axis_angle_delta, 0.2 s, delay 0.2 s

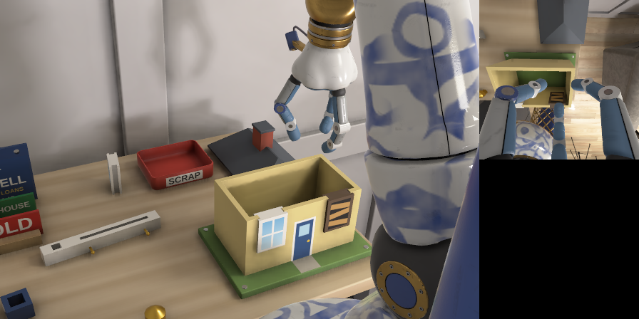R 428 -188 172, 4 -1 -100, -59 -80 -2, 45, tips 0 -31 147, 26 15 146, -27 15 147. Camera -135 331 597, 70 -47 -53, -55 -84 2

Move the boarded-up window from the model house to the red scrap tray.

position: -5.2 0.9 -0.9; rotation: 0.03 0.03 -1.00 37.5; gripper: 4.6; thumb: 0.0 0.0 0.0; index: 0.0 0.0 0.0; middle: 0.0 0.0 0.0
